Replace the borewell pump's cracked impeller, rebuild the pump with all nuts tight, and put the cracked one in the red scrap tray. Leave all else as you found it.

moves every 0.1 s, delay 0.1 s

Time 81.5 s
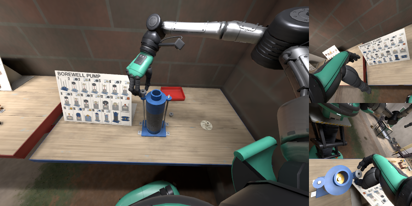C547 R488572333502600500423501436030t515524624i523569625m506569625r490542561l479539555e579517310 L407529298500600500534499406096t515512623i521394624m504394625r487393622l472396602e374535224 E480540

R499499499500556501500r500500502l500500502e535483475
R499500499501551501500r500500502
R499500499501547500500r500500502l501500502
R500500499501544500500r500500502
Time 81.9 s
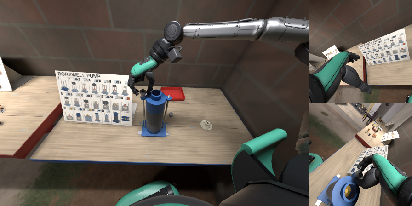C547 R488572334501600499400501499030t515524624i523569625m506569625r490541563l478539557e588512303 L407529298500600500534500406096t515512623i521394624m504394625r487393622l472396602e374535225 E480540

R500500499501541500500
R500500499501539499500r500499501l500500501e493480492
R500500499501541499500e492496503
R500501500501544499500r500499501e488508513
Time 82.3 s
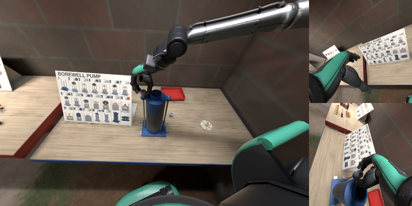C547 R488572333500600499417501556030t515524624i523569625m506569625r490541565l479539559e588502298 L407529298500600500534500406096t515512623i521394624m504394625r487393622l472396602e374535225 E480540

R500500501501548499500e477501516
R500500501501553498500
R500499501501557498500
R500500500501559498500e441478507
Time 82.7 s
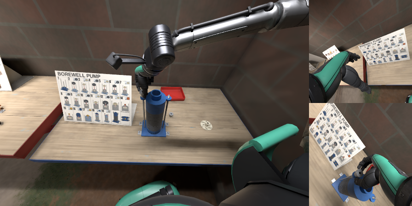C547 R488572334500600499482501598030t515524624i523569625m506569625r490540566l478539560e573499304 L407529298500600500534500406096t515512623i521394624m504394625r487393622l472396602e373535224 E480540

R500500500501559498500
R500499500501559498500e443492504
R500500500500558498500e446497502
R500501500500558498500e452500500
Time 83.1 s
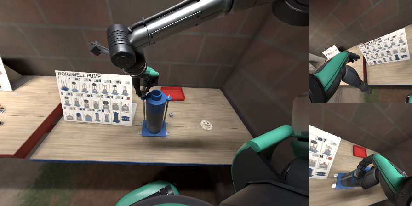C547 R488572334499600500553501585030t515524624i523569625m506569625r490540566l478539560e556495306 L407529298500600500534500406096t515512623i521394624m504394625r487393622l472396602e374535225 E480540

R500500499500546498500
R500500498500524498500
Rm500501500
R501500500499500500500
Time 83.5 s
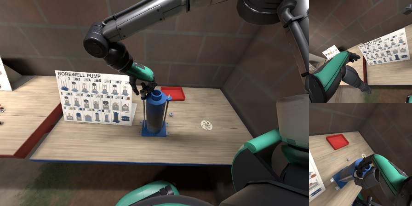C547 R488572333500600500593500537030t515524624i523569625m506568625r490540566l478539560e542496306 L407529298500600500534500406096t515512623i521394624m504394625r487393622l472396602e374535225 E480540

R501500500
hold
Rt500505500i500496500m500496500
R500500500500499500500
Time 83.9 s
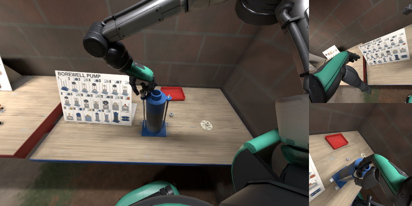C547 R488572333500600499593500538029t515524624i523569625m506568625r490540566l478539560e542496306 L407529298500600500534500406096t515512623i521394624m504394625r487393622l472396602e374535225 E480540

R501500500500498500500t500505500i500496500m500496500
R500500500500497500500t499500500i500495500m500496500
R500500500500494501500i500495500m500501500
R500500499500489501500t500507498i500498499m500498499
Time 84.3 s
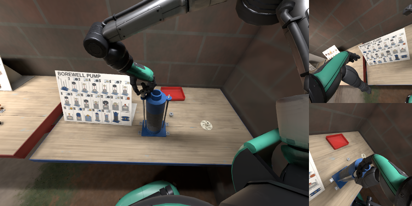C547 R488572333500600499592500540023t515527625i524565626m506564625r490540566l478539560e542496306 L407529298500600500534500406096t515512623i521394624m504394625r487393622l472396602e374535225 E480540

R500500500500476500500t502519495i499494498m500493497r500500498l501500498
R500500500500458500500t502526491i498490496m499489495r500500497e527492496
R501500500500445501500t501520494i498491497m499491497l501500497
R501500499500441502500t502522493i498490497m500490496r500500497e551500495
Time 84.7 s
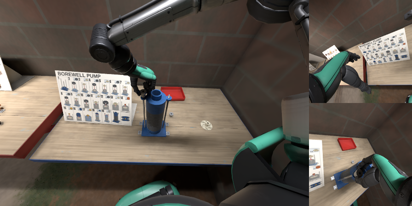C547 R488572334500600499565500576019t516529624i524564625m506564625r490540564l479539558e554494305 L407529298501600500534500406096t515512623i521394624m504394625r487393622l472396602e374535224 E480540

R500500499500441501500t502524491i499488496m500489495r500500497l501500498
R499500499500441501500t502527490i499486496m500487495r500500497l500500498e558515494
R499500499499441501500r500500497l500500498
R499499498499442502500l500500498e553528492
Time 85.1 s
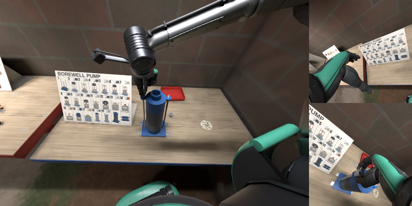C547 R488572333501600499496501600019t516530624i524564625m506564625r490540561l479539555e571497303 L407529298500600500534500406096t515512623i521394624m504394625r487393622l472396602e374535224 E480540

R499500498500445502500r500501497l500501498
R498499498500449502500
R498499498500453501500
R498499498500455501500t505527490r500501499l500501499e512532506
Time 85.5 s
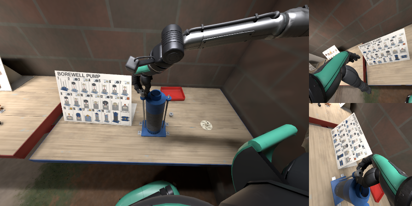C547 R488572333501600500426501567018t513530624i524563625m506564625r490541558l478540553e589509301 L407529298500600500534500406096t515512623i521394624m504394625r487393622l472396602e373535224 E480540

R498498498499456501500e505540512
R498498499499454501500e496543517
R498498499499449501500t506528489r500501499l500501499e484536519
R498498498499443501500
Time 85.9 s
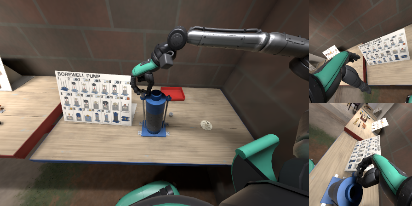C547 R488572334501600501400501501018t515529624i525563625m506563625r490542557l478541552e589527307 L407529298500600500534500406096t515512623i521394624m504394625r487393622l472396602e373535224 E480540

R499498498499440501500
R499497498499440500500e452505523
R499497498499440500500
R499497498499439500500e445497516
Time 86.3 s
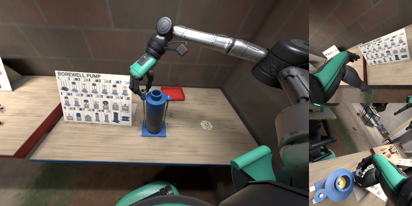C547 R489573334500600501425501434018t517530624i525563625m506563625r490542556l478542551e578530314 L407529298500600500534500406096t515512623i521394624m504394625r487393622l472396602e374535224 E480540

R499497498499439499500t501527490i497487495r499501500
R499497498499440499500e446493507
R500496499499441499500e453484501
R500496498500442499500e459463494
